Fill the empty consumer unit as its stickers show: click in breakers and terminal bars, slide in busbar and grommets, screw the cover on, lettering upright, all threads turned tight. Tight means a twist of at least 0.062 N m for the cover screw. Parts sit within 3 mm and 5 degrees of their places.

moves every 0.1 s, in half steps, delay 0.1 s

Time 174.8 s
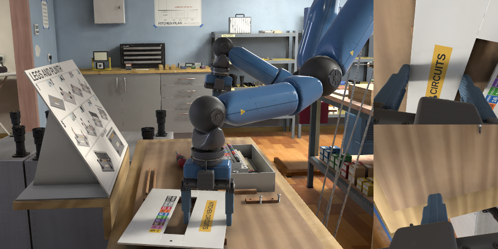C511 R524566635486599499401486495000e605541637 L510595461500600500401500515079e578522500

R502502491500512497500 L502482501
R502506481498524496524 L500460503500502500500
R503510470491538496500 L499436512502512501500
R506514459480548493500 L501422526502522501500
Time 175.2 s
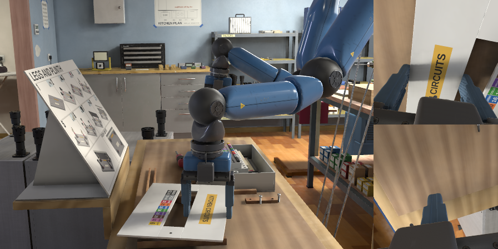C511 R524567632488599500401488508000e604541636 L510589461500600500401500516079e579523501

R508514453471552486500 L503432540499534502500
R509514449460550480500 L501452548499542502500
R510512447453546472500 L499472554499546502500
R509512444448544466500 L499484554500548503500
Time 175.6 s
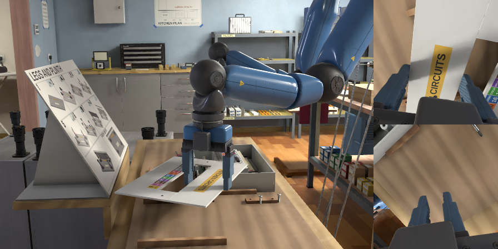C511 R525570621497597478411507545024e603541636 L510576470499600499410500543079e581526505

R509508444445544456500 L500494553500546503500
R511506446447542447500 L501496551500544503500
R510504457460534447500 L500496543502536501500
R507500468473528452500 L500496533502528501500
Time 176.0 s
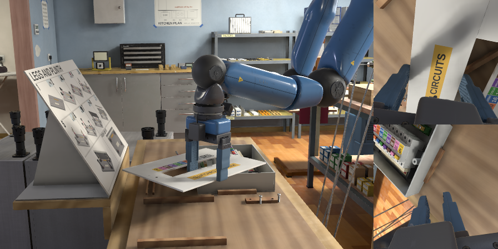C511 R527572609515579441440555558024e598539639 L510575482497600499431499572079e585530511

R505500474478526456500 L500498527502524501500
R505502474477528458500 L501498528502526501500
R502502464469538464500 L501496538502534501500
R498502456462546474500 L503494550502542501500
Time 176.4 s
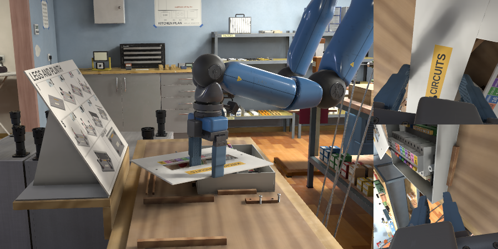C511 R528573602524559423476581554024e593538640 L510575488497600500448499585079e586531514

R498502463465542486500 L503494555500544503500
R498500476474530495500 L502494554502546504500
R498500489486516499500 L502496554503548502500
L499496554502546501500
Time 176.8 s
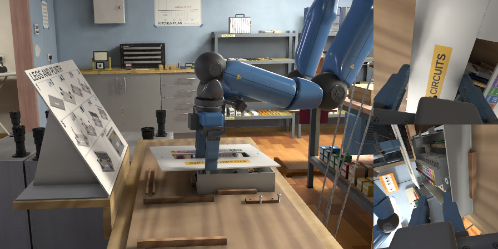C511 R527573595506537407498593537024e602540640 L511574500495600501482498598079e589533519

L499496554502546501500
R500500500 L502498554504546501500
L502496554504546501500
L502494554502548501500
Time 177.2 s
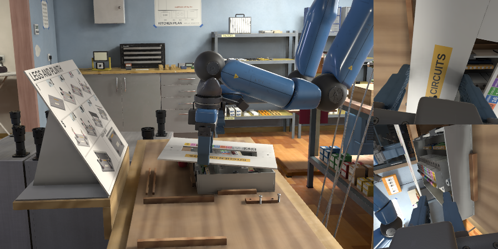C511 R527573595505537407498593536024e603541640 L510574512495600505518496598079e590534523

L503494555502546501500
L503496555504546501500
L501496556504548501500
L502494554503546500500
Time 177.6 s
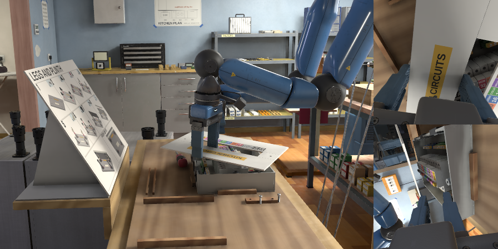C511 R527573595505537407498593537024e603541640 L511574525496600508553496585079e591535526

L502494554503546500500
L502496554503546500500
L502496554503546500500
L503494552503546500500
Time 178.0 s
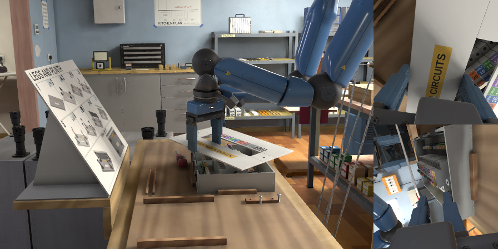C511 R527573595505537407498593537024e603541640 L511573537498599510580495560079e590534530

L505494554503546500500
L505496554503548500500
L502498554501548498500
L501502551501544498500
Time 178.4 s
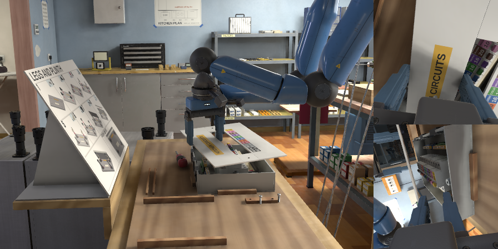C511 R527573595505537407498593537024e603541640 L512573549502599511596495526079e588533533

L503516535501530498500
L503528520501516498500
L502520507
hold
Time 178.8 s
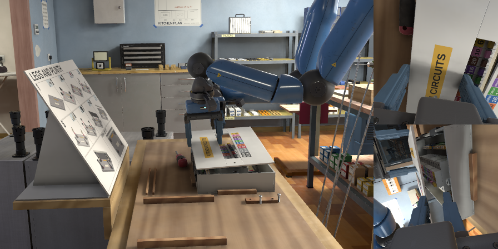C511 R527573595505537407498593537024e603541640 L512577556505599511600494506079e587533536

L501498498500500500500
hold
hold
L502496501498500499500
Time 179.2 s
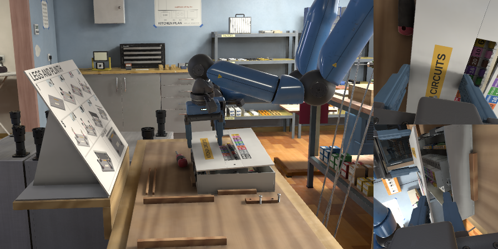C511 R527573595505537407498593537024e603541640 L512577555504599512600495506079e587533536

L502498501
L502504501498502499500
L504508501
L504508501498502499500
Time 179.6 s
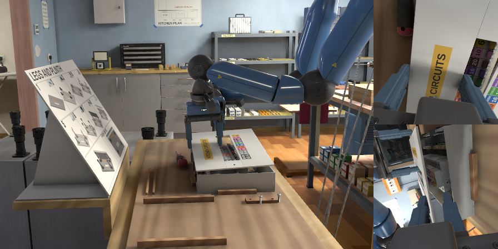C511 R527573595505537407498593537024e603541640 L512578556505599511600495505079e587533536

L506504502
L509502502
L507500500
L503500502499500504500
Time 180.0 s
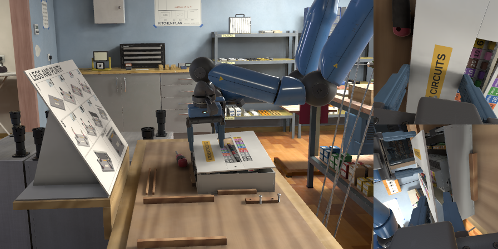C511 R527573595505537407498593537024e603541640 L514580556505599510600495504079e588533536

L502502501500500507500
L502504501499500504500
L499502502498500503500
L500500500499500502500
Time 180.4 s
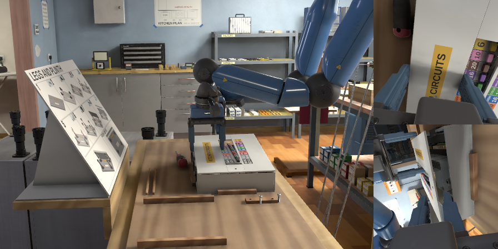C511 R527573595505537407498593537024e603541640 L514580557501600510600499504079e591535536

hold
hold
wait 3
L502496501
hold
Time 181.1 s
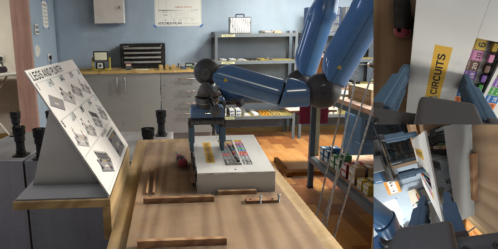C511 R527573595505537407498593537024e603541640 L514581556500600510600500504079e592535536

hold
hold
R502504487
R504510475
R505516466500502500500
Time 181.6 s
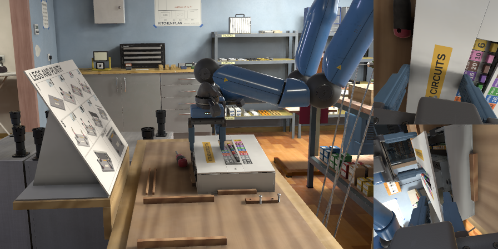C511 R527574594505537407498593537024e603541639 L514580557500600510600500504079e592535536

R505516464500502500476
R504512468
R502508477
R501504488
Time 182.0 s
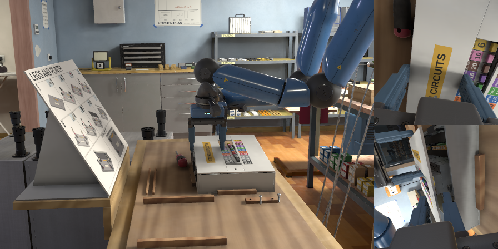C511 R528577586504537407498593537024e604541638 L514580557500600510600500504079e592535536

hold
hold
L503498500
hold
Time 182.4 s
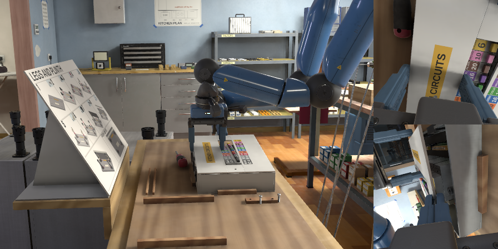C511 R528577585504536407498593536005e604541638 L514581557500599510600500504079e592535536

R500500500
hold
hold
L501498498500500500515
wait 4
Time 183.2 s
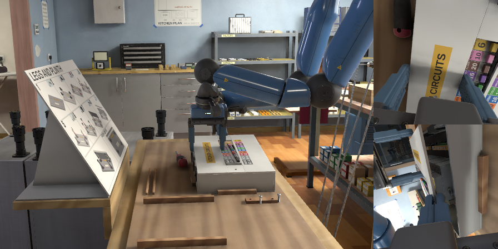C511 R528578584504536407498593536005e604541638 L514581556500599510600500505087e592535536

L502498501
hold
hold
L500502500
hold
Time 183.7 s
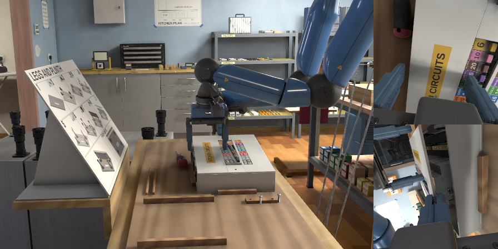C511 R528578585504536407498593536005e604541638 L514580557500599510600500504094e592535536

hold
hold
R499504502500500500500 L500494500
R498512503497500500500 L500484500
R496516505496500499500 L500472500
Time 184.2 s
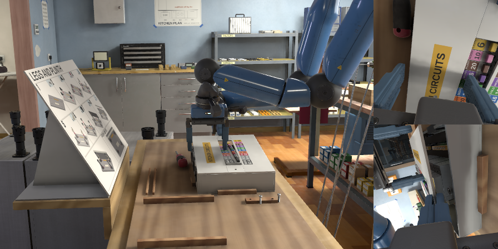C511 R528578585504535407498594535005e604541638 L514580557500599510600500504094e592535536

R496514502496500499500 L500462500
R499510502 L500462500
R500506500 L500470500
R500502500 L502480501
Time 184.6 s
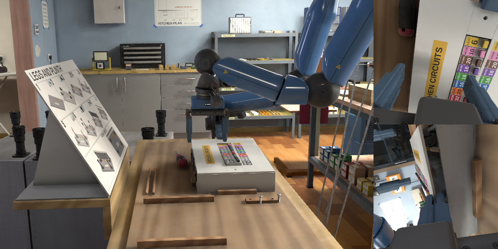C511 R527581585505531405498595531005e602540638 L514573557499599510600500504094e590534537

R500500500503500500500
hold
hold
hold
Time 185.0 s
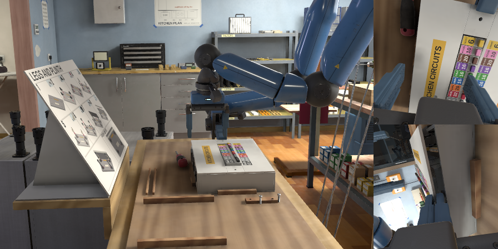C511 R527581585505531405498595531005e601540638 L514571557500599510600500504094e590534537

R500500500503500500510
R500500500503500500509
hold
R500498500
hold
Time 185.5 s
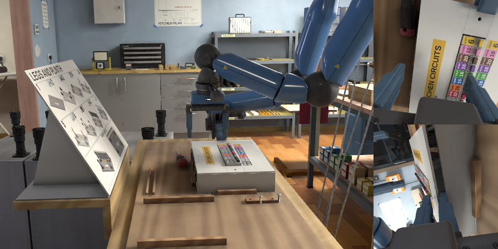C511 R527581585505532405498595532014e602540638 L514571557500599510600500504094e590534537

hold
R500500500
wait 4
R500502503
R501504506
R500506507
